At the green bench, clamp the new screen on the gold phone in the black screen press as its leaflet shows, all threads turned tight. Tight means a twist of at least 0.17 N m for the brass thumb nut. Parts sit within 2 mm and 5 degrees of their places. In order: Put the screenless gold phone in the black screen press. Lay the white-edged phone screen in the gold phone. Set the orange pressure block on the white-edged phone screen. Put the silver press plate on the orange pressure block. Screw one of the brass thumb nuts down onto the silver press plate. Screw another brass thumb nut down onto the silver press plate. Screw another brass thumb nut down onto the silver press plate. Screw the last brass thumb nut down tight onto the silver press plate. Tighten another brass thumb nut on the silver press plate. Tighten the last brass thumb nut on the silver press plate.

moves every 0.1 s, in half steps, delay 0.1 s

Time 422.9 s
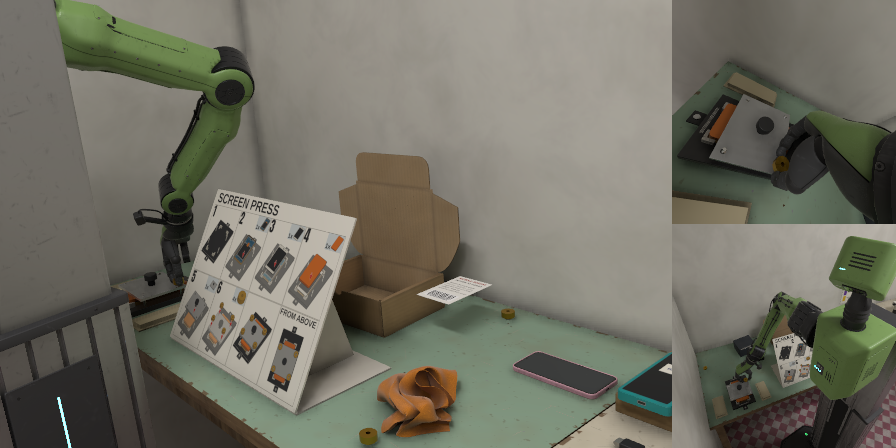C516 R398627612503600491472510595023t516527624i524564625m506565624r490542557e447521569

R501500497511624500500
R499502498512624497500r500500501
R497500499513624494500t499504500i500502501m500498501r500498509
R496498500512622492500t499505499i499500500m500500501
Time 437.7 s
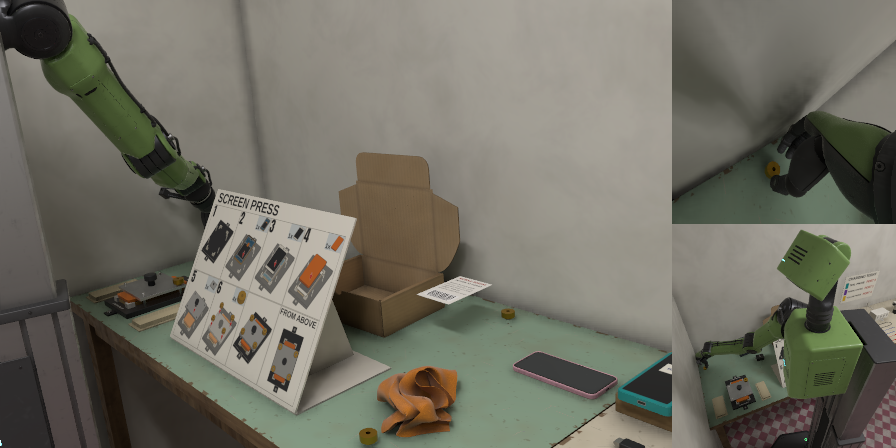C516 R411631686502600501542498591034t515523624i524571625m506571625r490540566e398552597

R503526500500500503500
R501518498500500503500
R498512499
R498508499499500502500
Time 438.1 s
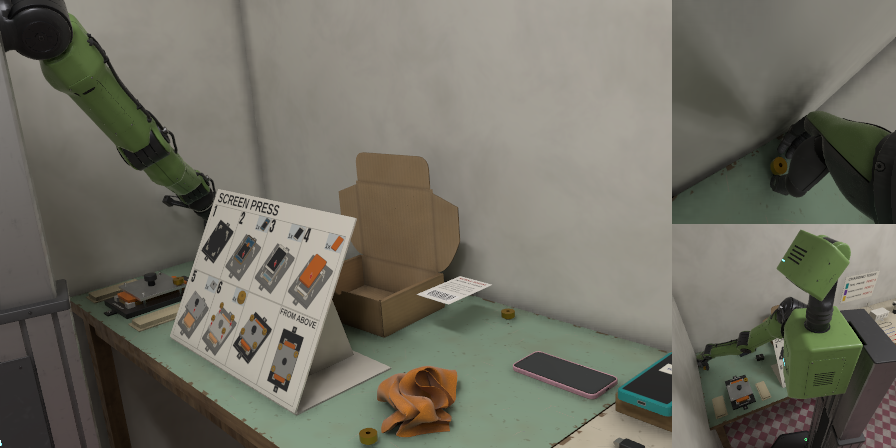C516 R411635686501600501542499591034t515523624i524571625m506571625r490540566e396550600

hold
hold
hold
Rt500504500i500497500m500497500
Rt500512500i500489500m500489500
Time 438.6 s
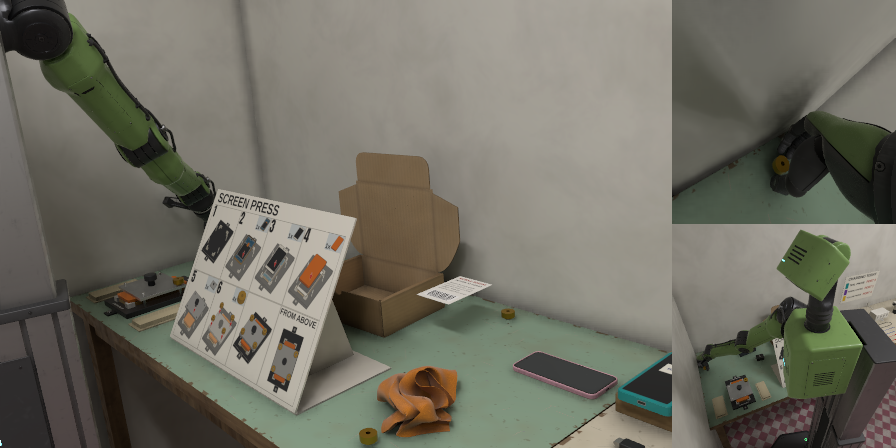C516 R411636686500600500542500591034t515523624i524571625m506571625r490540566e394548602

Rt500511500m500489500
Rt500503500i500499500m500499500
Rt501509497i499498499m500498498r500500499
Rt502517494i499494498m500494497r500500497
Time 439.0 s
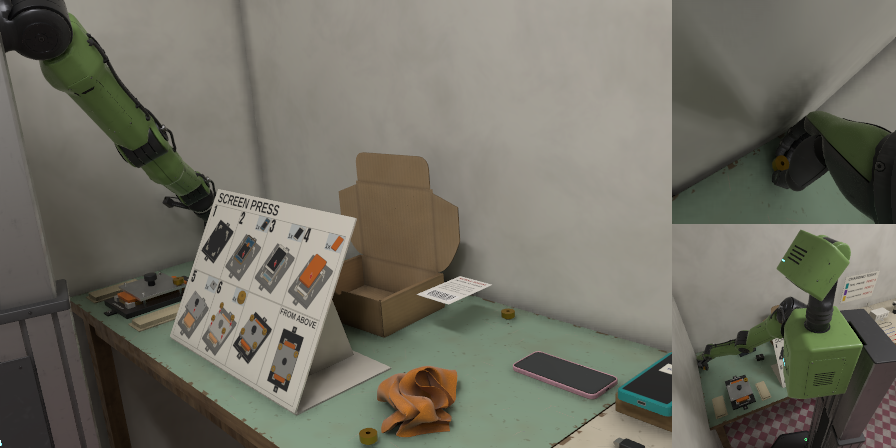C516 R411636686500600500542500591020t515530625i524565625m506564625r490540566e395548602

Rt502519493i499490497m499491496
Rm499490496r500500497
Ri498488496m499489496r500500497
hold
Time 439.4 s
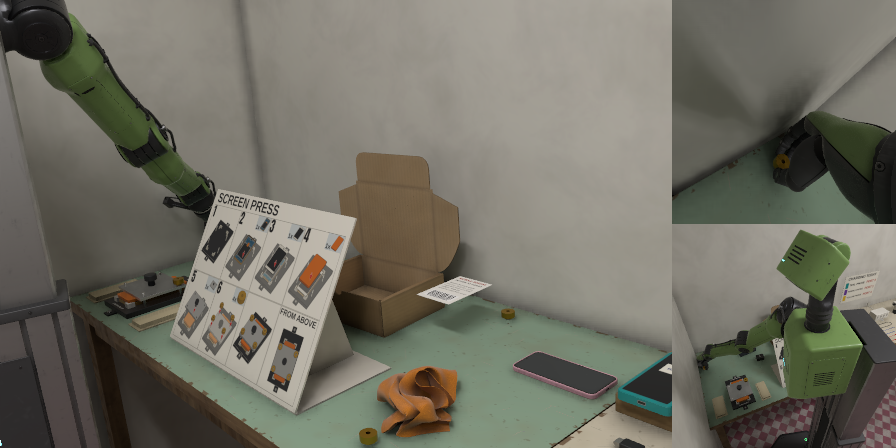C516 R411636686500600500542500591017t516533623i524565625m506564625r490540562e395548602

Ri498489497r500500497
hold
R500496500t501519494i498490497m500492497r500501497
R500492500
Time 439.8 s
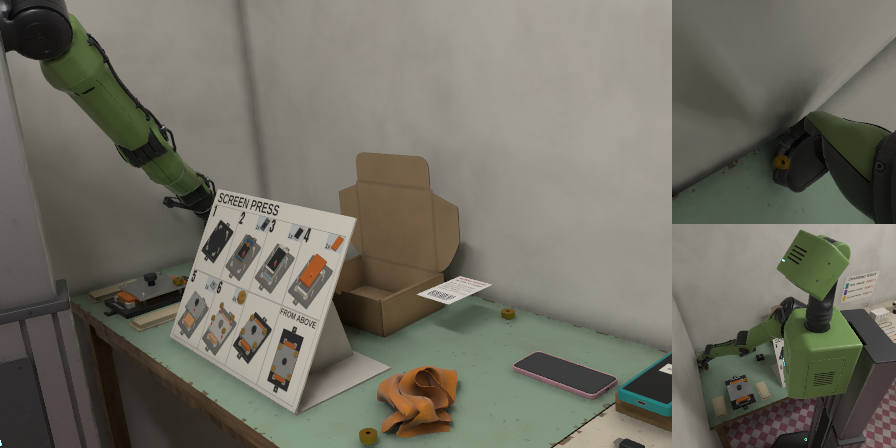C516 R411636686500600500542500591016t515532624i524564625m505563625r490540559e395548602

R500486500501500498500
R500478500500500497500r500501499
R500458500501500496500
R500444500502500494500
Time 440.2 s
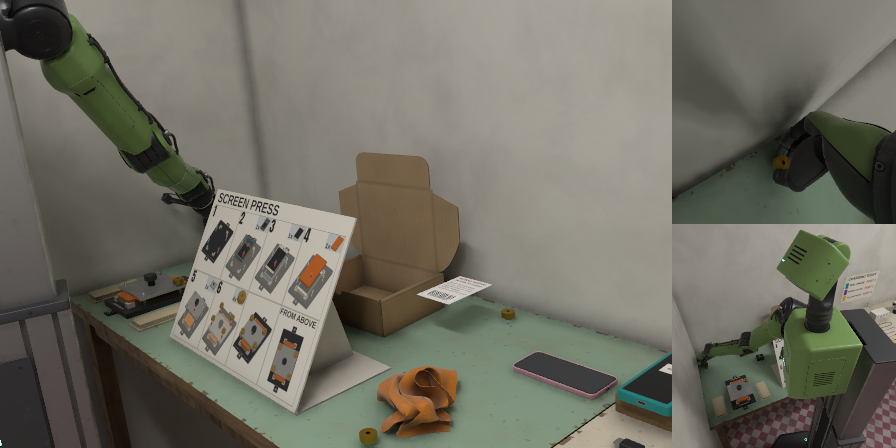C516 R411631687502600501542498591017t515532624i523564625m505563625r490542556e398552597

R500458497r500501499
R498482499
hold
hold
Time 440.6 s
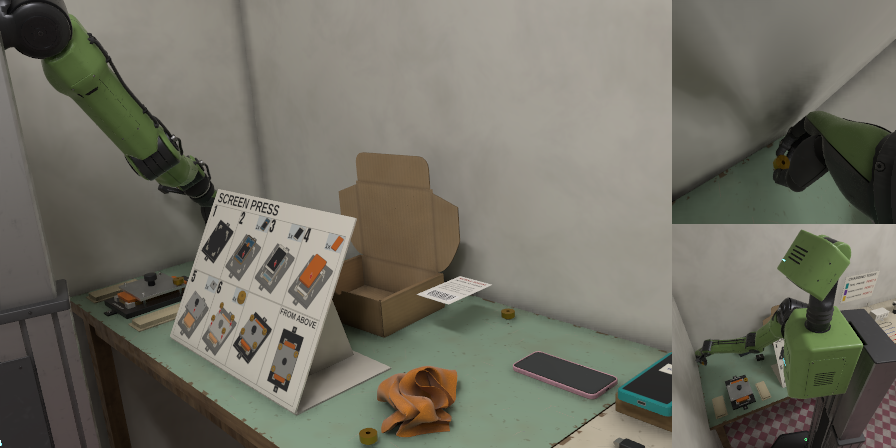C516 R411625686504600502542497591017t515532624i523564625m505563625r490543556e401554593

hold
hold
R523498491501502498500
R548496484502504494500
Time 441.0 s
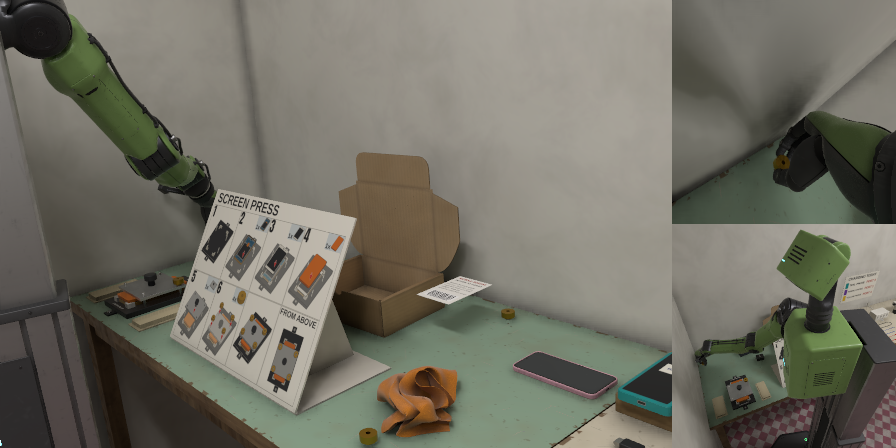C516 R412625686505600502543496590017t515532624i523564625m505563625r490543555e402554592

R579490470504506490500
R594482462506506487500
R600474454507504485500
R596468453509502484500
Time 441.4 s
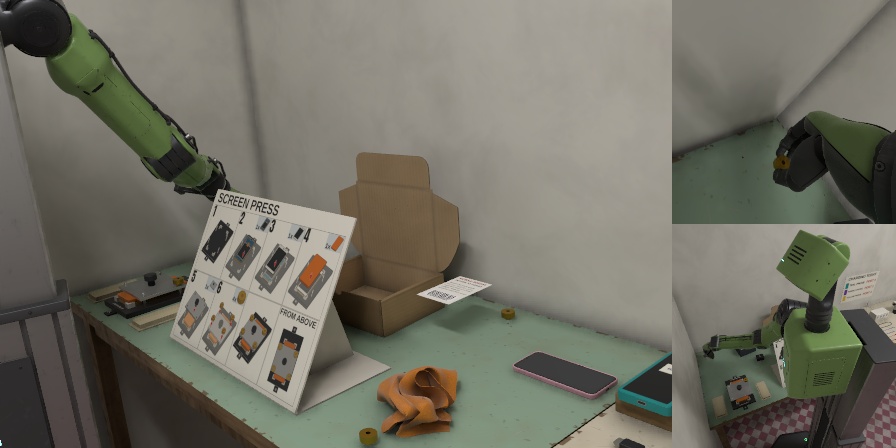C516 R428623680512599504545490589017t515532624i523564625m505563625r490543555e411554587

R590458451509498484500
R583450447507494482500
R568438440507488480500
R547432433506480481500
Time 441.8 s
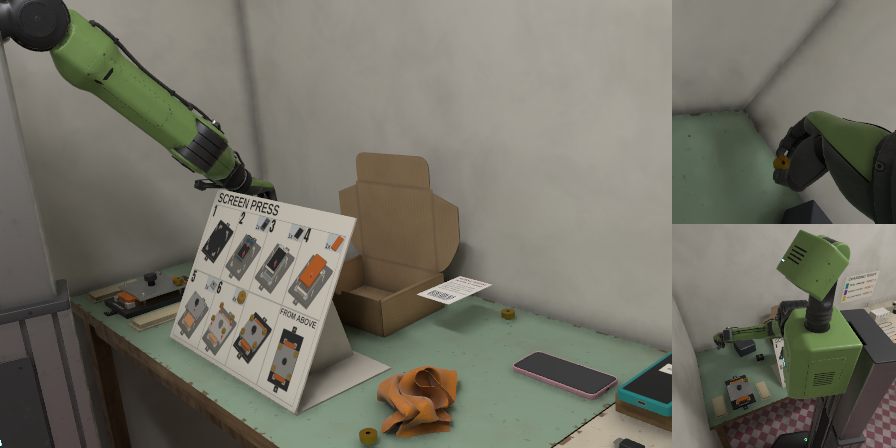C516 R446614670524596511541479589017t515532624i523564625m505563625r490543555e429550574

R506436423500472484500
R468448417494466489500
R438470415488464495500
R424490413483466501500
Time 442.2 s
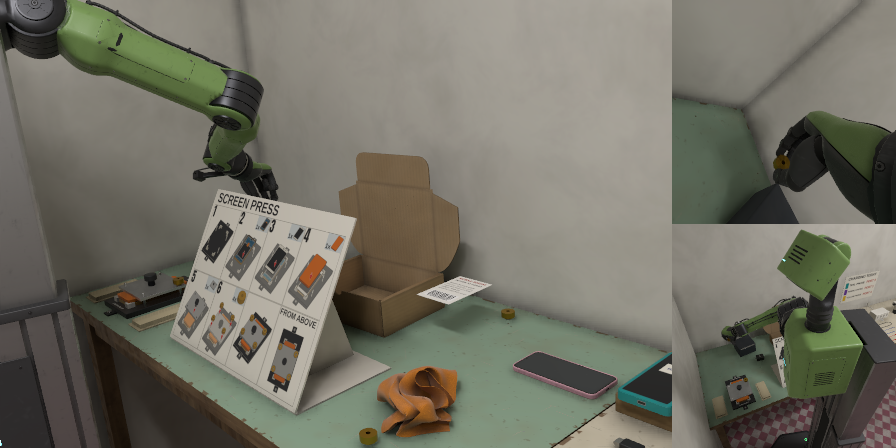C516 R446601654531594516520477595017t515532624i523564625m505563625r490543555e450530562

R422504409480472504500
R428508409479476506500
R433510406477478509500
R436512405477480509500
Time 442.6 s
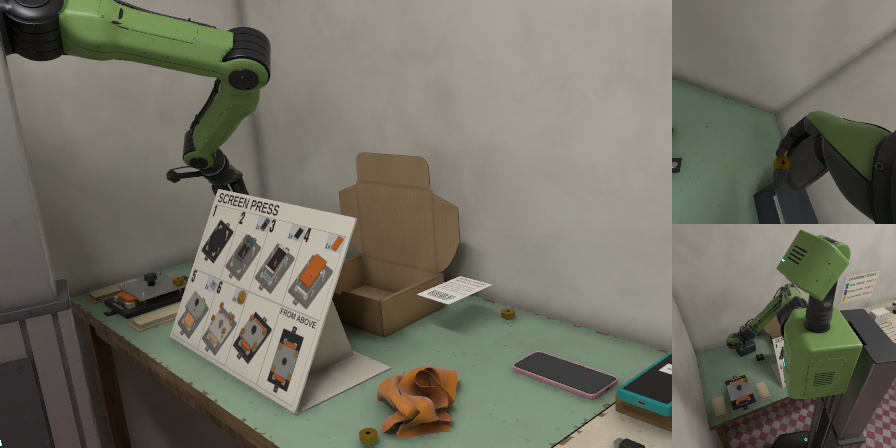C516 R430601637526596509500490600017t515532624i523564625m505563625r490543555e457513563

R439510405475482510500
R444508409477484509500e497450537
R456506425479488506500
R471506448485494505500
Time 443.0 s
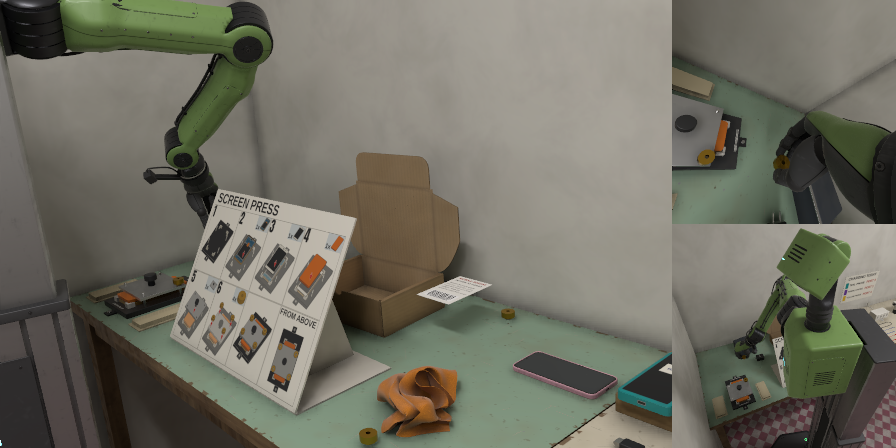C516 R418603617519598496488506599017t515532624i523564625m505563625r490543555e458503568

R485502474492498503500
hold
Rt501518494
hold
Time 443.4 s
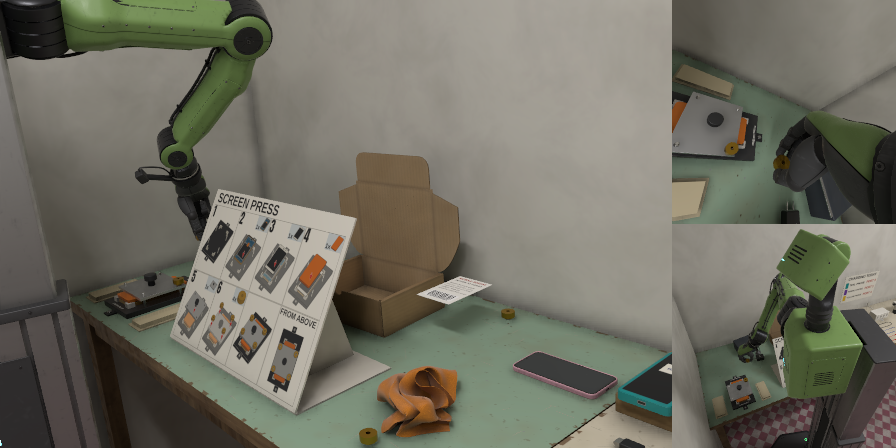C516 R415604612517598492486511598017t515532624i523564625m505563625r490543555e457500571

hold
hold
R500504500e499500504
R500512500e499510504
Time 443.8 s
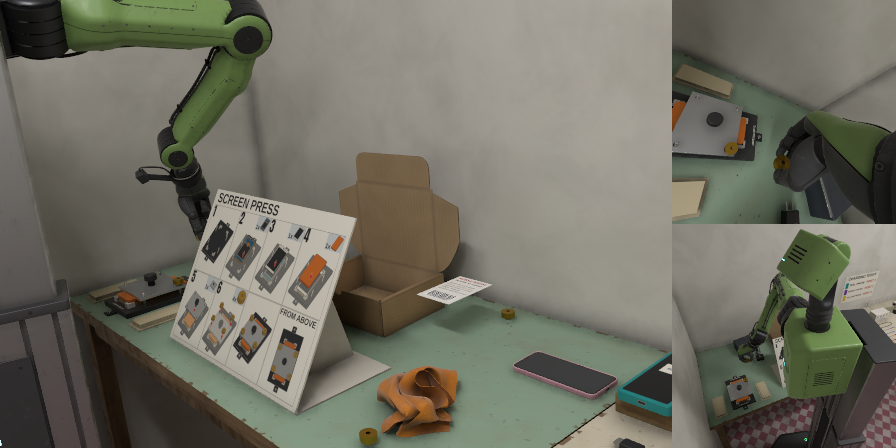C516 R415604612517598492486511598017t514532624i523564625m505563625r490543555e457500572

R500520500e500518503
R500516500e499516502
Re499508502
hold
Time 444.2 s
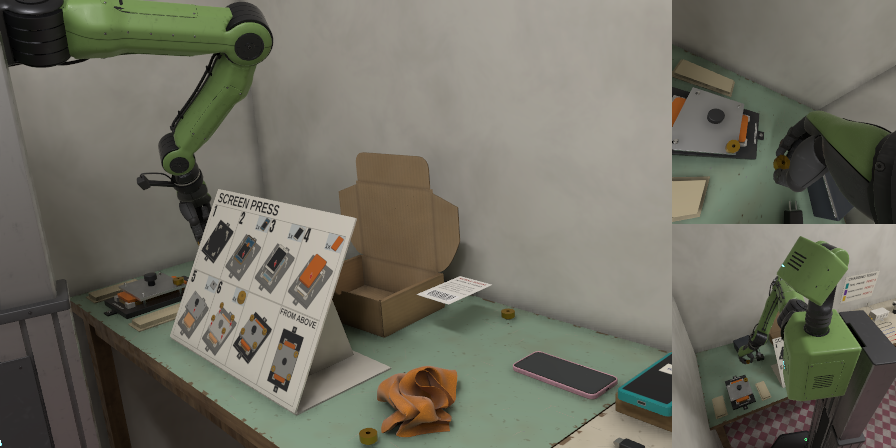C516 R415607612518598491486511598017t514532624i523564625m505563625r490543555e457502572

hold
B499500503
B497500513
B494500527
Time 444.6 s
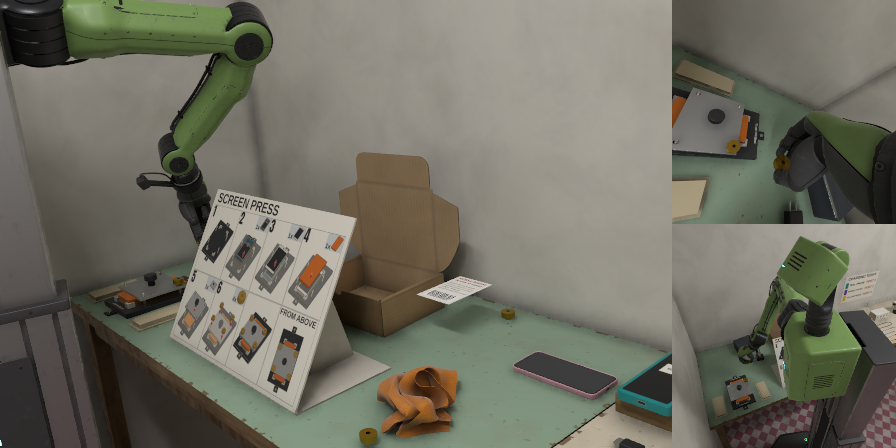C516 R415607612518598492486511598017t514532624i523564625m505563625r490543555e457502572

R497500500500498500500 B490500542
B487499555
B484499566
R499498501 B483499574
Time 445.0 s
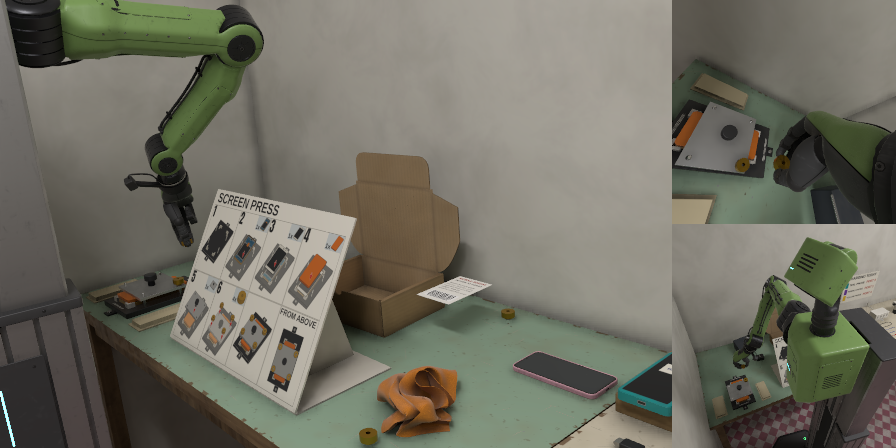C516 R403607617518598494472511595017t514532624i523564625m505563625r490543555e452503580

B482499577
B482499578
B482499575
B483499570
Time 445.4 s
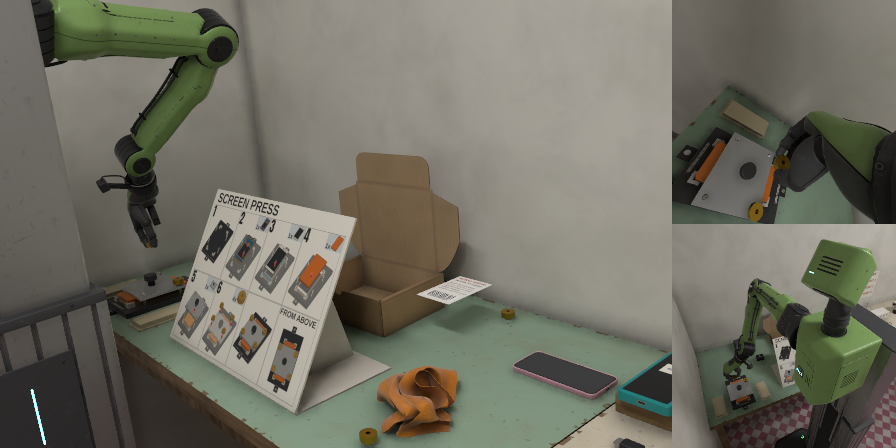C516 R382607620519598498452511587017t514532624i523564625m505563625r490543555e438502595

B485499561
B488499549
B492500534
R500502500 B496500518
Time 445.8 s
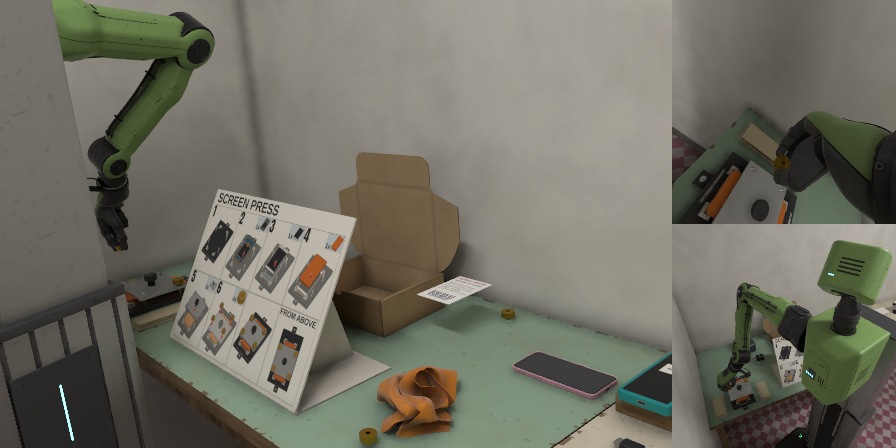C516 R366607620519598501439511578017t514532624i523564625m505563625r490543555e424502605

R502502499
hold
hold
hold
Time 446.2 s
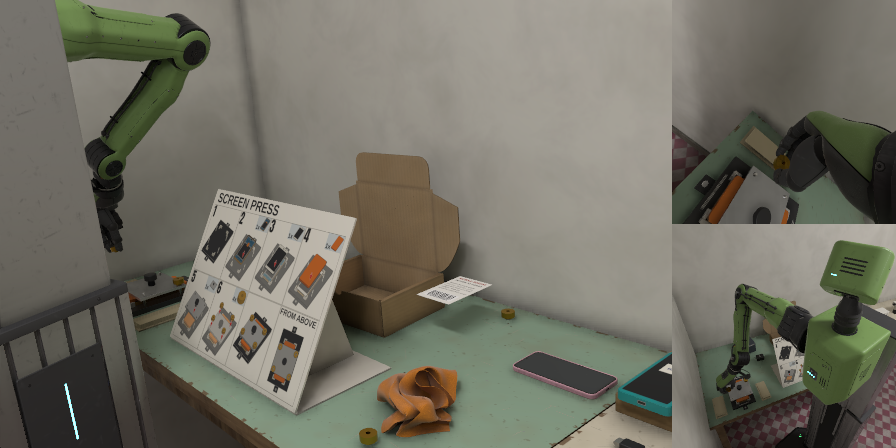C516 R365607620520598502437511577017t514532624i523564625m505563625r490543555e422503606

hold
R503514501498498505500
R508528504495496510500
R511544502493494517500
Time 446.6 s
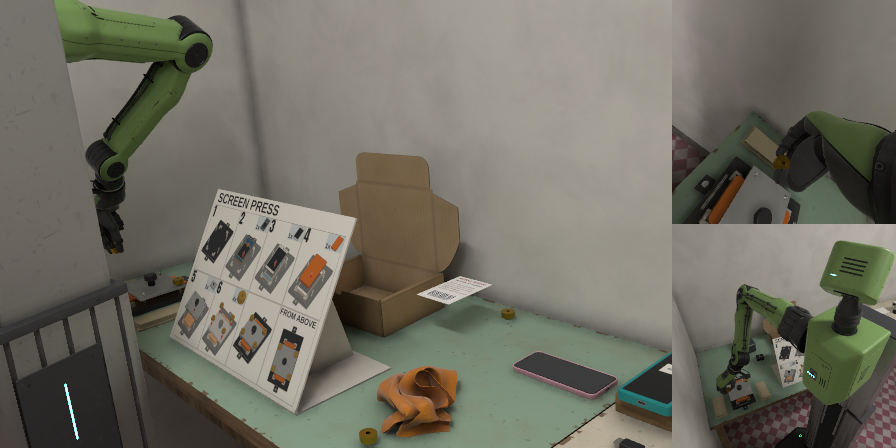C516 R365610620516599500436511576017t514532624i523564625m505563625r490543555e425506602

R511550501494494521500
R506544498496494520500
R501530496498496513500
R497516497501498508500
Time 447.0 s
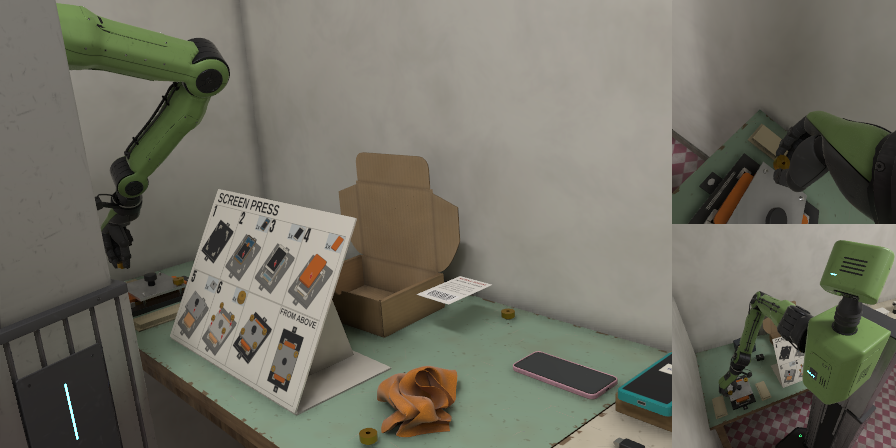C516 R367618620505600497432505573017t514532624i523564625m505563625r490543555e432516592

hold
hold
R500500500
hold
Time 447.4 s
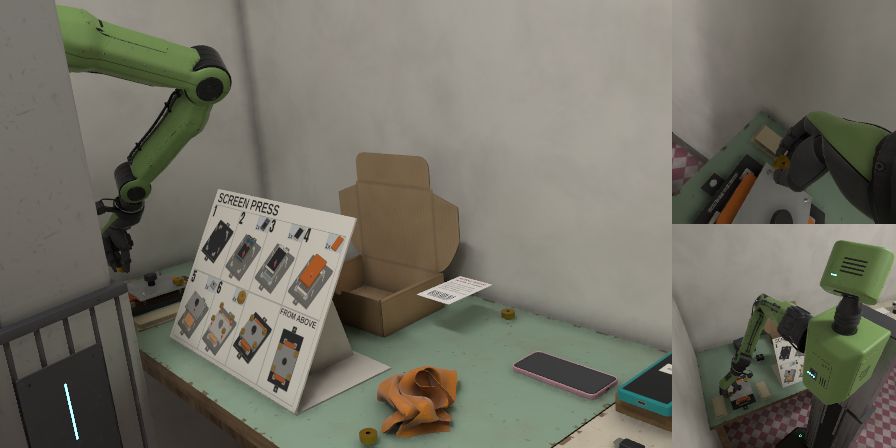C516 R366619619503600498432504573017t514532624i523564625m505563625r490543555e433519588

Ri498489496m501491496
hold
hold
hold
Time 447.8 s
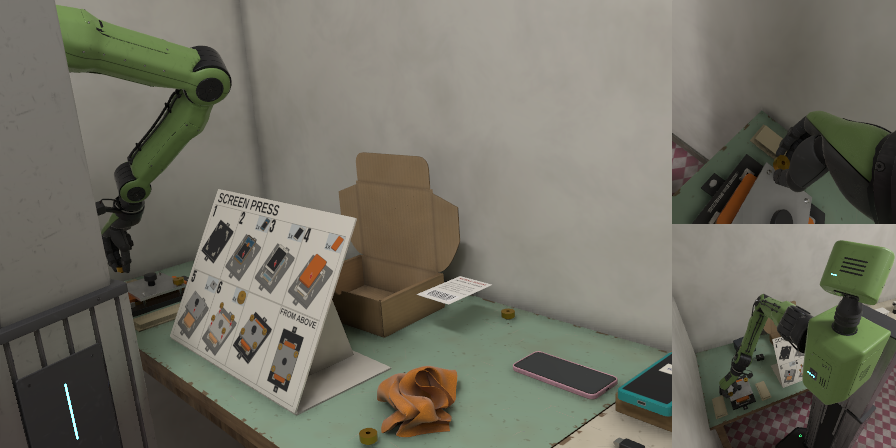C516 R366619619503600498432503573017t514532624i523563625m507563625r490543555e433519588

hold
R502508495501504502500
R504518492501506504500
R502524493503508503500
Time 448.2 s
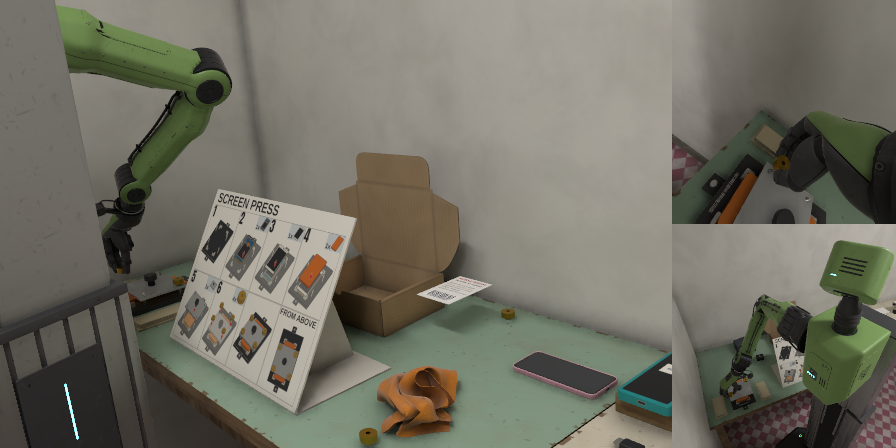C516 R366620619502600498433503574017t514531624i523563625m507563625r490543555e434520587

R501522496503510503500
R499518498
R498512501503502501500t503519494
R498508501
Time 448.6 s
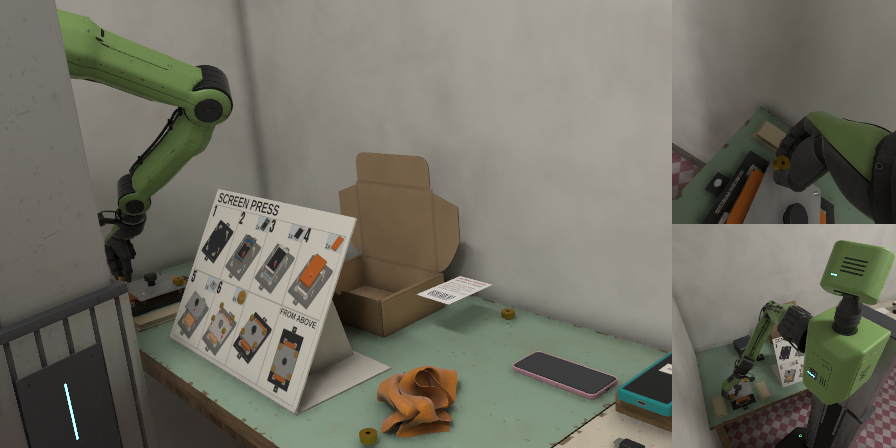C516 R367625618500600500437500578017t514531624i523563625m507563625r490543555e435529578

R500508500
R500508500
R500506500502500499500
hold
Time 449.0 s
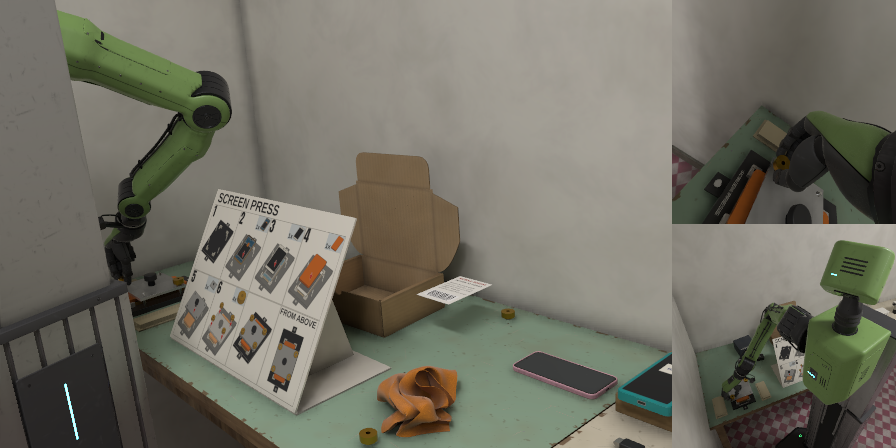C516 R366626618500600501437499578017t514531624i523562624m507562624r490543555e434531577

hold
hold
R503506501
hold
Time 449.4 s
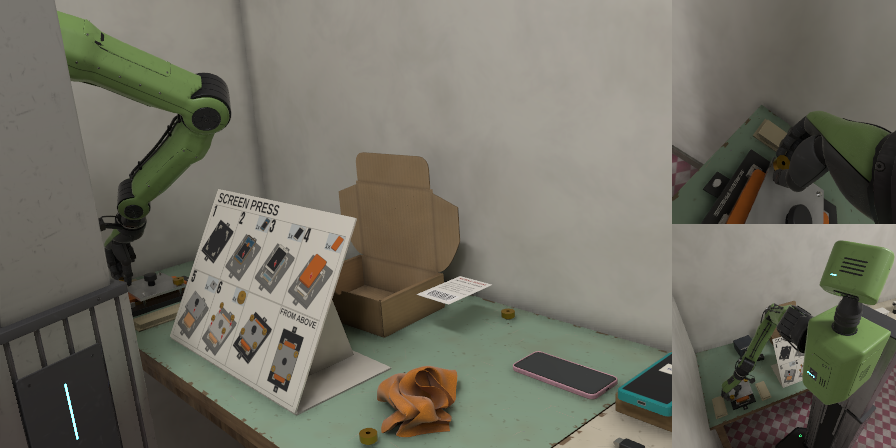C516 R366627619500600501437499578017t515531624i523563624m507563624r490543555e434532576

R502500499
R503500501500500500500
hold
hold
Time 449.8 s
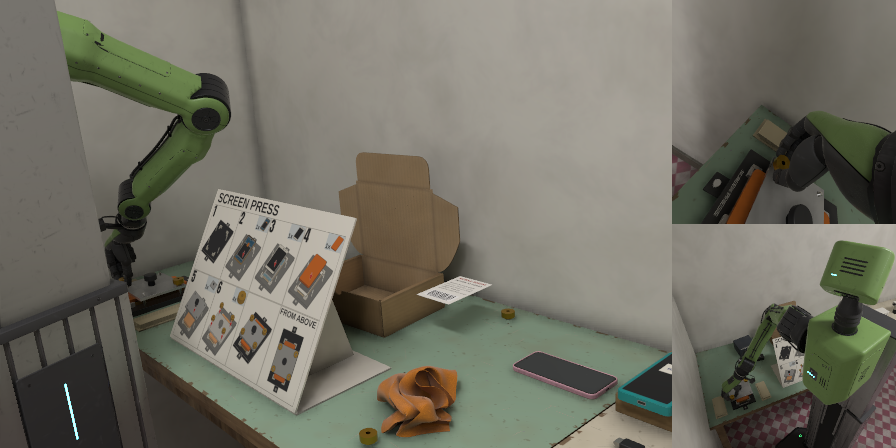C516 R366627619500600501437499578017t515531624i523563625m507563625r490543555e434532576

R500500500495540498500
R500500500490578497500
R500500500489598498500
R500500500491598499500
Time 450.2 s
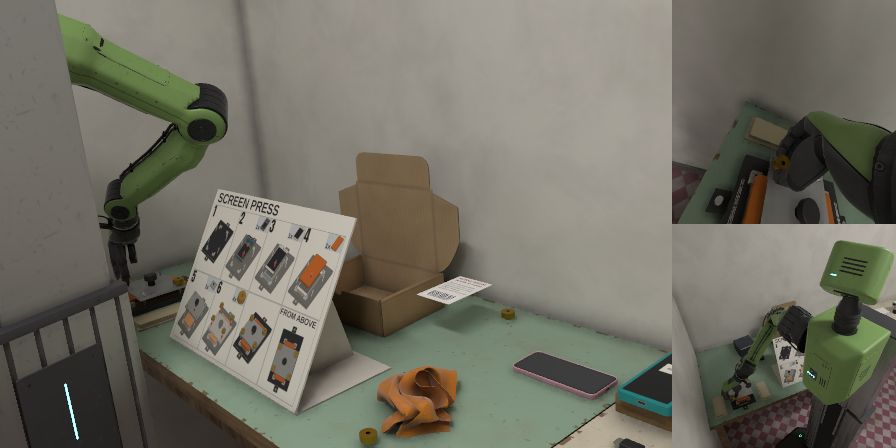C516 R366626619500600496467504594017t515532624i523563625m507563625r490543555e433536573

R500500500493598498500
R500500500495598498500
R500500500495598498500t503520493i499491497m499492497
R500500500499598496500
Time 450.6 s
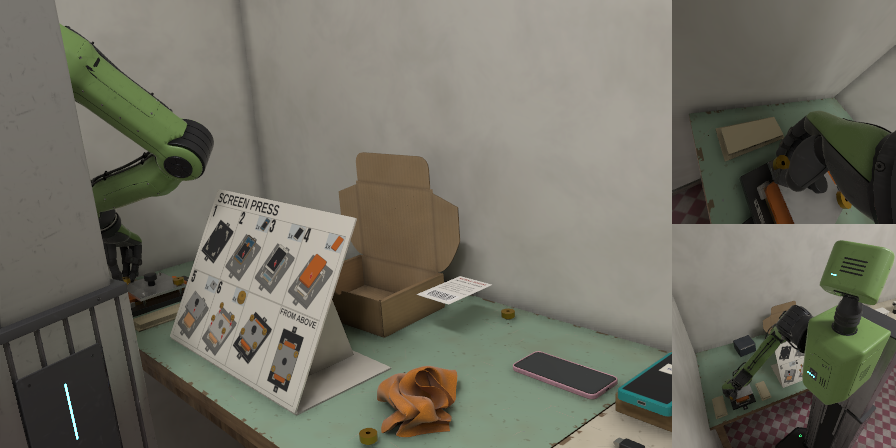C516 R366626619497600492535508593017t515531624i523563624m507563624r490543555e424551566

R499500498501598496500
R499500498504598492500
R497500499507598489500
R497500499508590487500
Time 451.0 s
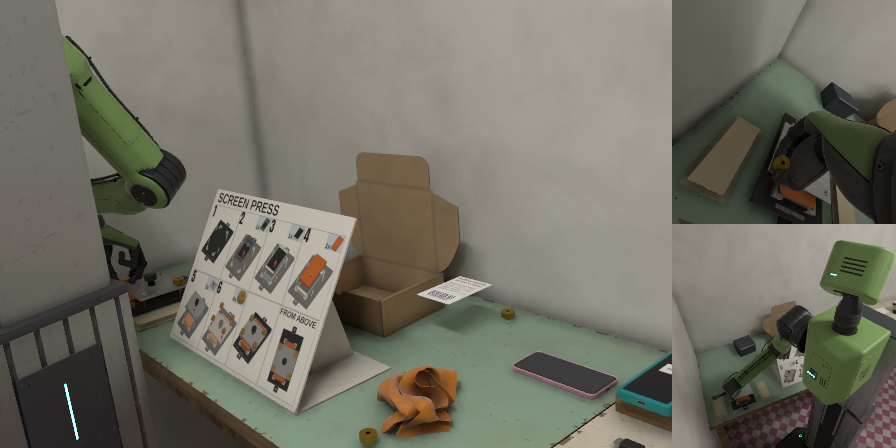C516 R366627619496600497587505548017t515531624i524563624m506563624r490543555e408562566

R497498499507558489500
hold
hold
hold
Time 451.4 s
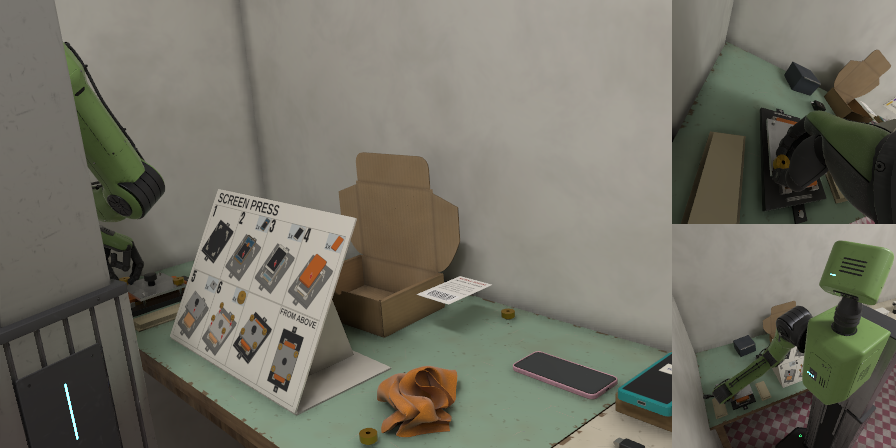C516 R366627619501600501599498516017t516532624i524563625m506563625r490543555e397567568

R500500500500500500500
Rt501514496i498492498m500493498
Rt500505498i499497499m500498499
Rt500499500i500501500m500501500
Rt500498500i500502500m500502500
Rt500498500i500502500m500502500
hold
R502500499499492503500
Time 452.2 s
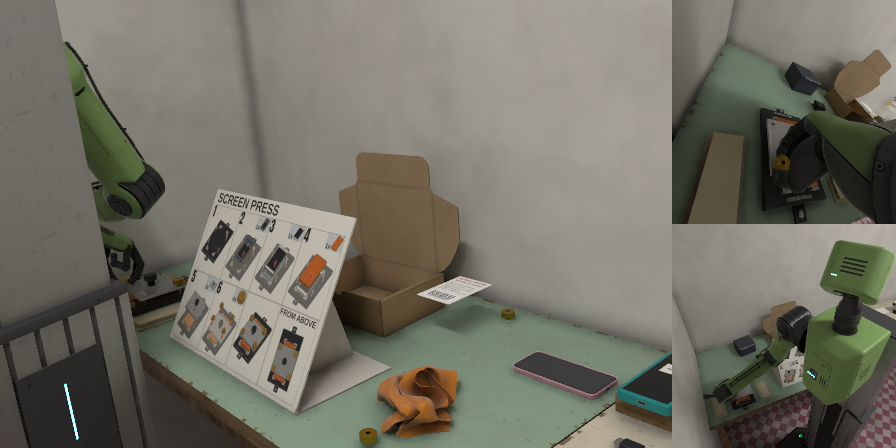C516 R366626619501600501599499516022t515529624i524566625m506566625r490543555e397567569

R504498501494454508500
R505498502489412512500t500498500r500499503
R504498501491388511500r500499505
R502500499494382508500r500499504
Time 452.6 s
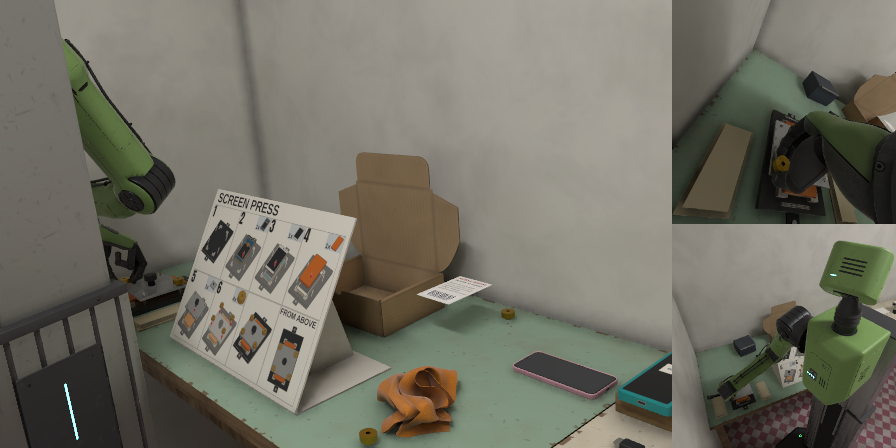C516 R366626619496600496584505554024t515527624i524566625m506566625r490542557e410561566

R499500498498380505500
R497500499503382503500
R497500499505382502500m500501500r500499503
R497500497507382502500t500503500i500498500m500496500r500499506
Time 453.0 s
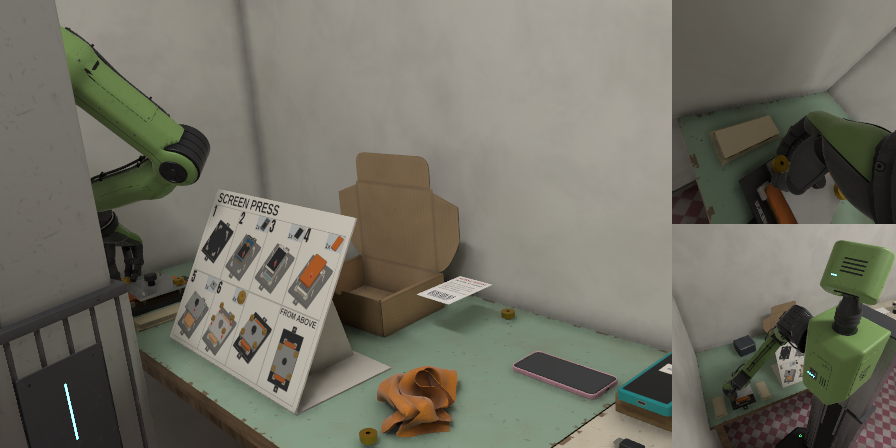C516 R367626619499600493516507598025t515527624i524566625m506566625r490541560e427546568

R499500496510382503500t500504500i500497500m500496500
R501500497510396505500
R500500500503474503500i499500500m500499499
R498500501494560500500t501509497i499496499m500495498r500500498
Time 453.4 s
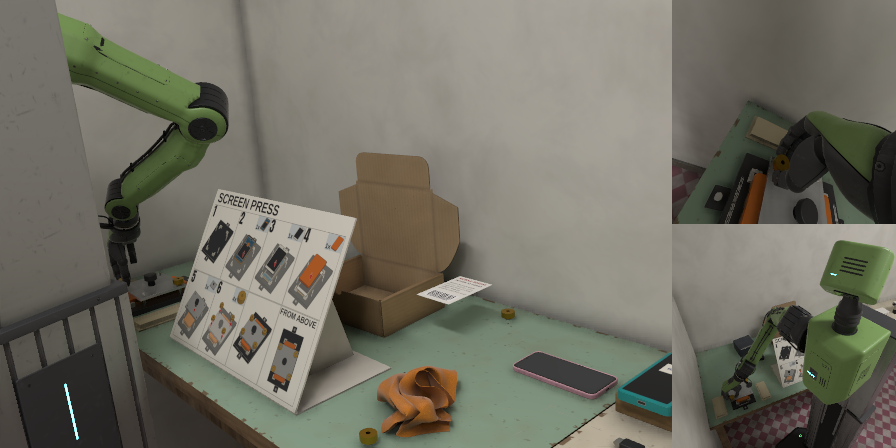C516 R367626619501600499449502586021t515530624i524566625m506564625r490540566e434534574

R496500501489608499500t502517495i499493498m500493497r500500497
R498498501491618499500t502518494i499492498m500493497r500500497
R499498503493620498500m500492497r500500497
R499500503495620498500i499491498m499491497r500500497
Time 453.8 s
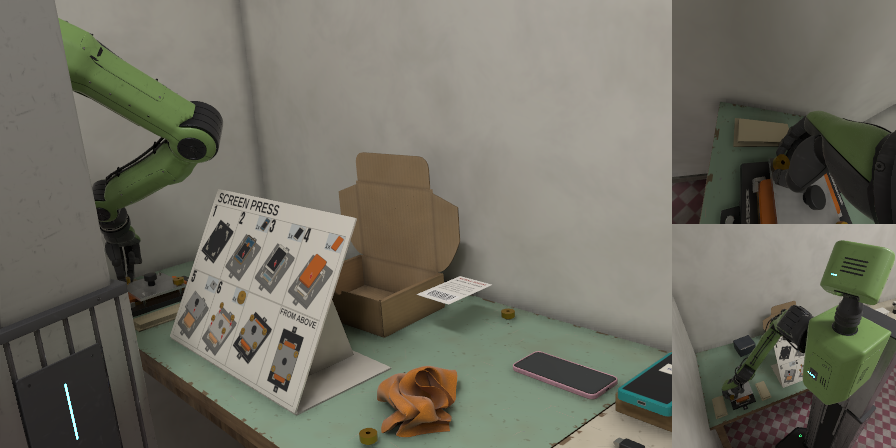C516 R367626619499600493504507600018t515532624i523565625m506563625r490541563e428546568

R500498500499620496500i499492498r500500497
R500498500502620493500t503516495i499493498m500493498r500500497
R500498500507620489500t503515496i499494498m500494498r500501497
R497498499510604486500t502511497i499496499m500496499
